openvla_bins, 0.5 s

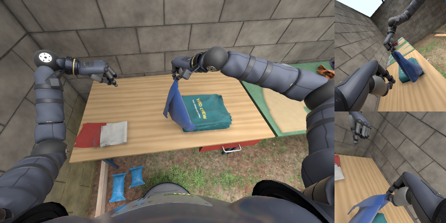R 38 -154 588, -17 40 90, -63 -75 21, 0, tips 11 40 125, 17 50 125, 6 45 63, -10 43 56, -22 42 51. L -233 -123 566, 40 42 81, -87 44 20, 0, tips 10 -45 121, 21 -49 125, 6 -43 68, -10 -41 61, -21 -40 55. Base. Head -5 55. Camera 1596, 0 -57 -82

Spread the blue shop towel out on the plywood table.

128 128 128 128 128 128 0 128 128 128 128 128 128 128 128 128 128 128 128 128 128 128 128 128 128 128 128 128 0 128 128 128 128 128 128 128 128 128 128 128 128 128 128 128 128 128 128 128 128
